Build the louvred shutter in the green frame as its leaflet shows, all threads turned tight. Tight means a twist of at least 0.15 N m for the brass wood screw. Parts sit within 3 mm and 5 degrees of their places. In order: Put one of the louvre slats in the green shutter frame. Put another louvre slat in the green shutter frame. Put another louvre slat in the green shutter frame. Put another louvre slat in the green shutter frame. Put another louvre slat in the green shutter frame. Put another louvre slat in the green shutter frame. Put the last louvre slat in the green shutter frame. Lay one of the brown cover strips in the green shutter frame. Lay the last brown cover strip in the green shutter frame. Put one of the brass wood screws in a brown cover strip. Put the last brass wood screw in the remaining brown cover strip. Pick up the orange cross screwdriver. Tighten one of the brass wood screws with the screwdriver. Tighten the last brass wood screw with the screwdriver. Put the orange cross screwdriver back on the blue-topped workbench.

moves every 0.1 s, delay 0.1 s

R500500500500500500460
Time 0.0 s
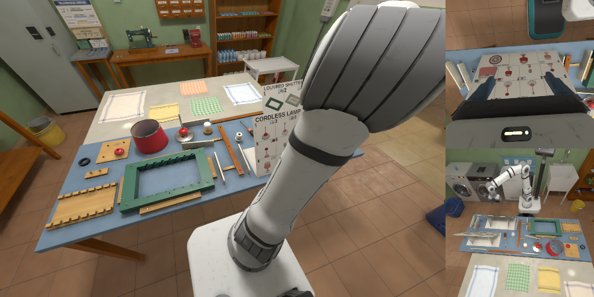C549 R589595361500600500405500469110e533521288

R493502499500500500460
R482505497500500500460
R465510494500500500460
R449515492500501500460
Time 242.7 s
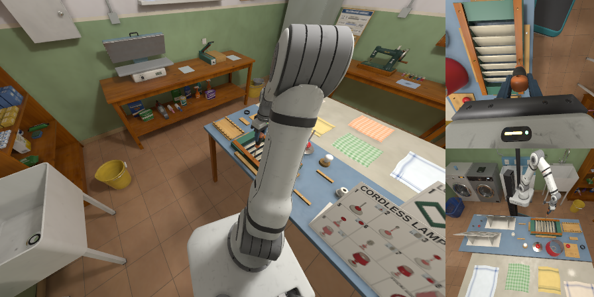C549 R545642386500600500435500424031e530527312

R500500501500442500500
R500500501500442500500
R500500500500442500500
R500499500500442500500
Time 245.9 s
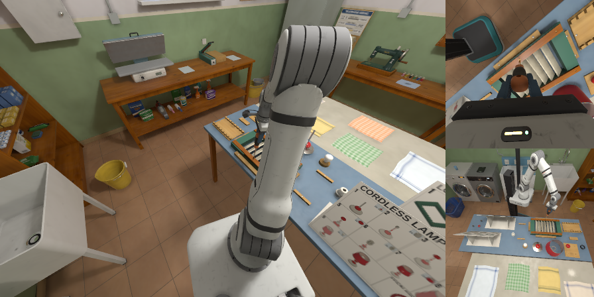C549 R545643387499600501518499598031e530528314

R500506499499559500500
R501506499499539500500
R500506499499518500500
hold
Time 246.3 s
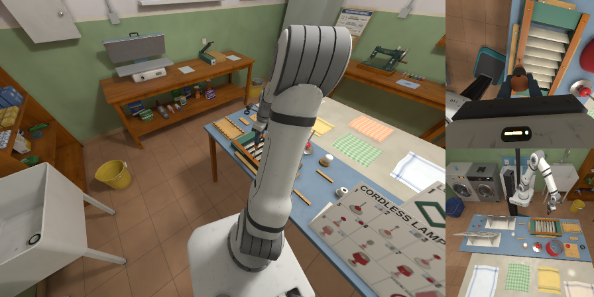C549 R545643387500600501566499575031e530528314

hold
hold
R500503499498496500500
R500500499498492500500
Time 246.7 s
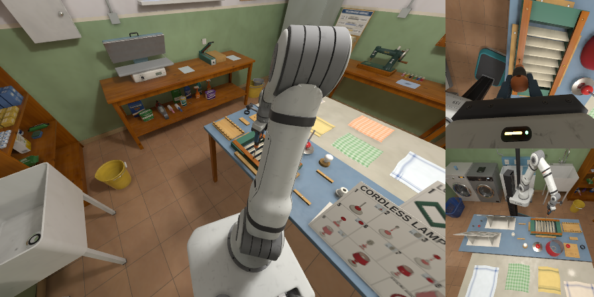C549 R545643386500600501565499576031e530528314

R500498499499493500500
R500495499499493500500
R500495499499477500500
R500497499499457500500
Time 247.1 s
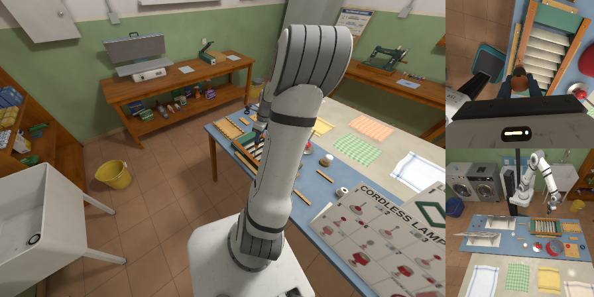C549 R545642386500600500551500586031e530527313

R500500500500446500500
R500500499500443500500
R500500499500443500500
R501499500500443500500
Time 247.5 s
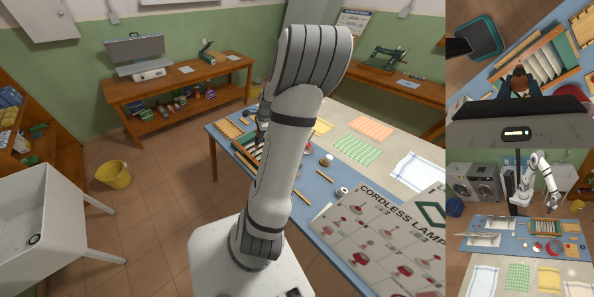C549 R545642386500600500476500597031e530527313

R501499500500443500500
R501500500500442500500
R500500499500442500500
R500500500499443500500
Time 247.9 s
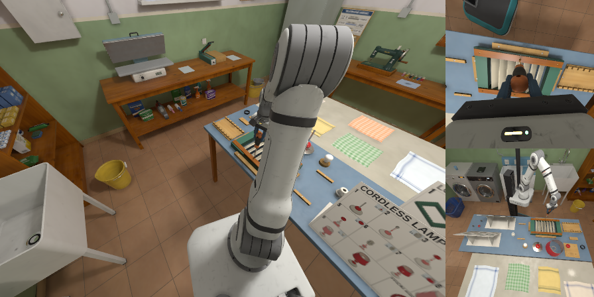C549 R545642386500600500413500550031e530527312

R501499500499443500500
R501500500500443500500
R501500500500443500500
R500500500500443500500
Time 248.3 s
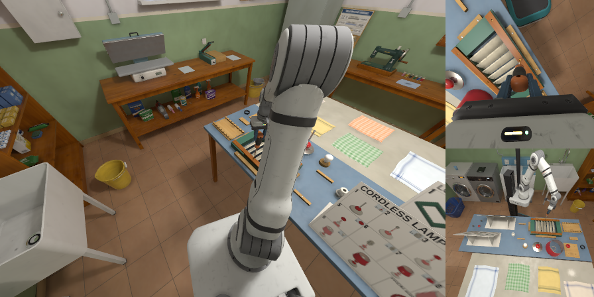C549 R545642386500600500404500473031e530527313

R500499501500443500500
R500500500500442500500
R500499500500442500500
R500500500500443500500
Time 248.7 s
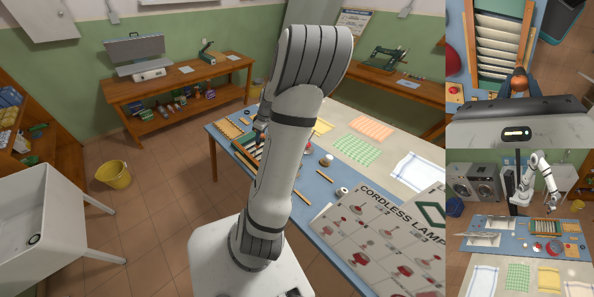C549 R545642386500600500453500412031e530527313

R500500501500443500500
R500500500500443500500
R500499500500443500500
R500499500500443500500
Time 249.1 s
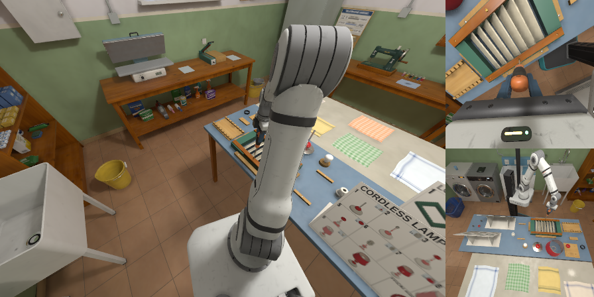C549 R545642386500600500530500405031e530527313

R500499501500442500500
R500500501500446500500
R500503500500467500500
R500506499500490500500
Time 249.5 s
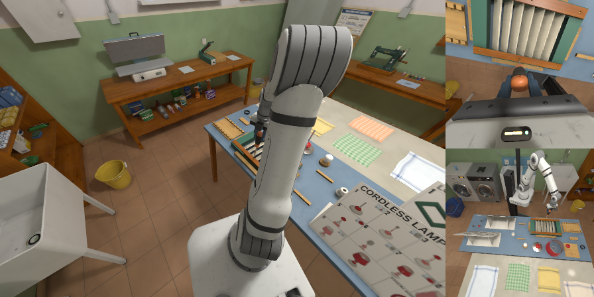C549 R545643386500600500584500446031e530528313

R500507499500510500500
R500505499500523500500
R500506500499540500500
R500506500499553501500
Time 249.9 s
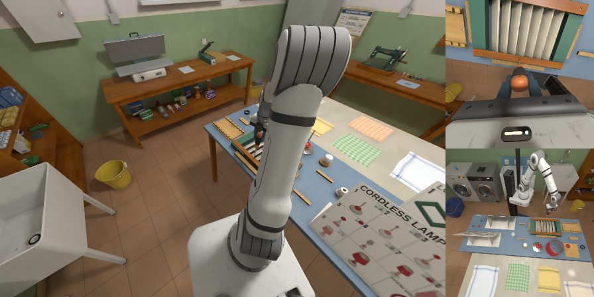C548 R545644387500600500566500425031e530528314

R500506499499561500500
R500506499500563500500
R500506499500563500500
R500506499500564500500
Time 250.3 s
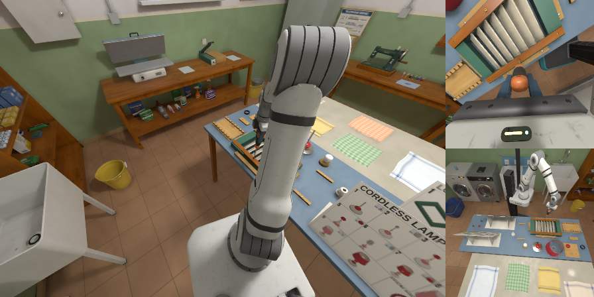C548 R545644386500600500489500401031e530528314

R500506499500564500500
R500506499500563500500
R501506500500563500500
R501506500499563500500
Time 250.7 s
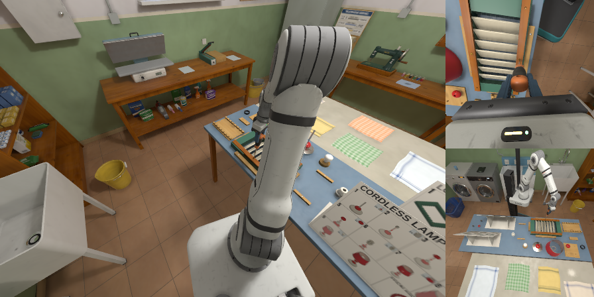C548 R545644386500600500418500443031e530528314

R500506500499564500500
R500506499500564500500
R500506499500563499500
R500506499499563500500
